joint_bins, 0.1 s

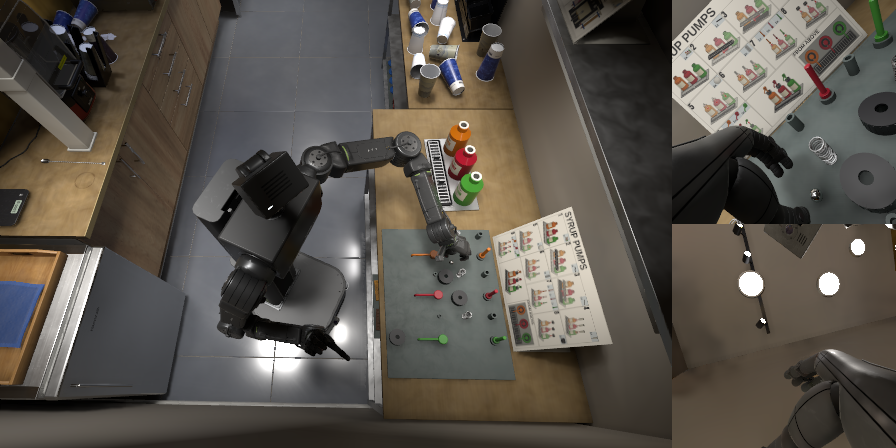R joints -20 14 -2 138 28 49 -29, 353 -245 371, 80 -18 57, -57 2 82, 81, tips 13 -10 103, 18 89 104, 3 90 105, -11 90 102, -24 88 86. L joints 75 49 -92 96 42 -67 80, 591 243 77, -1 -1 -100, -95 -33 1, 39, tips 13 -14 104, 20 -65 105, 5 -65 105, -8 -33 56, -18 -33 50. Torso joints 770. Base. Camera 396 -308 1275, -19 37 -91, 91 42 -1

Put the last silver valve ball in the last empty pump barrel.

128 128 128 128 128 128 128 255 128 128 128 128 128 128 128 128 128 128 128 128 128 128 128 128 127 128 127 128 128 128 123 128 128 128 128 128 128 128 128 128 128 128 128 128 128 128 128 128 128 128
